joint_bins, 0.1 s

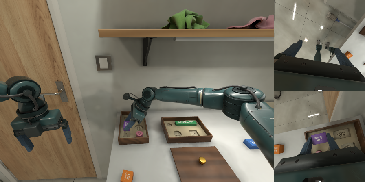R joints 90 33 -103 78 113 -51 -44, 570 -83 80, 13 51 -85, 98 -20 3, 48. L joints 123 40 -125 103 -68 74 -128, 457 202 162, -1 0 -100, 0 -100 0, 110. Torso joints 401. Base. Camera 118 -22 508, 86 -21 -46, -24 -97 0

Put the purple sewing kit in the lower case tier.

123 129 130 124 134 129 120 104 127 128 128 128 127 127 128 255 129 128 128 128
